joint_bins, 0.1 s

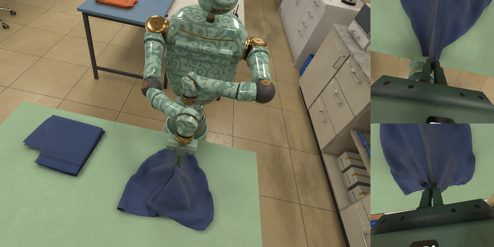R joints 68 -5 -46 60 68 -120 -98, 616 -11 968, 29 -2 -96, -1 100 -2, 6. L joints 98 8 -100 110 108 -100 133, 385 -21 969, 18 2 -98, 0 -100 -2, 10. Torso joints 344. Base. Camera 1115 -17 1756, -68 0 -74, -15 98 14

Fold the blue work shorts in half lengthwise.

132 127 131 128 133 121 131 17 133 129 132 128 135 125 128 12 128 128 128 128
